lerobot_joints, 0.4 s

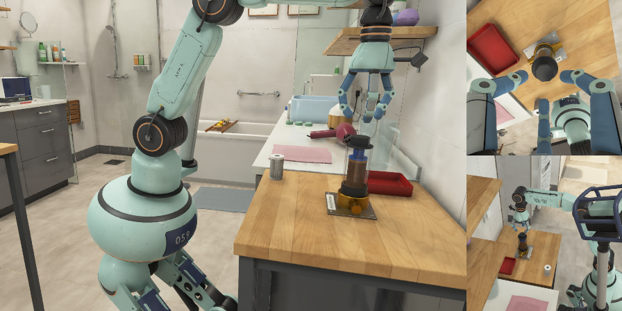R joints -11 12 72 -2 85 145, 484 85 223, 0 0 -100, -69 -72 0, 53, tips 0 -35 146, 29 17 147, -30 17 146. Torso joints 150. Base. Camera 564 -656 319, -47 84 -28, 87 49 2
{"j1.pos": -10.9, "j2.pos": 11.7, "j3.pos": 72.0, "j4.pos": -2.2, "j5.pos": 85.2, "j6.pos": 144.6, "grip.pos": 37, "thumb_x.pos": 0.0, "thumb_y.pos": -34.8, "thumb_z.pos": 146.5, "index_x.pos": 29.4, "index_y.pos": 17.3, "index_z.pos": 146.7, "middle_x.pos": -29.7, "middle_y.pos": 16.7, "middle_z.pos": 146.2, "t1.pos": 150.3, "forward.pos": 0.0, "left.pos": 0.0, "turn_left.pos": 0.0}

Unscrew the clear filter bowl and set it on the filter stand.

{"j1.pos": -10.8, "j2.pos": 11.4, "j3.pos": 75.7, "j4.pos": -2.2, "j5.pos": 81.7, "j6.pos": 149.0, "grip.pos": 37, "thumb_x.pos": 0.0, "thumb_y.pos": -34.6, "thumb_z.pos": 146.1, "index_x.pos": 30.2, "index_y.pos": 16.8, "index_z.pos": 146.2, "middle_x.pos": -30.0, "middle_y.pos": 16.8, "middle_z.pos": 146.2, "t1.pos": 150.3, "forward.pos": 0.0, "left.pos": 0.0, "turn_left.pos": 0.0}
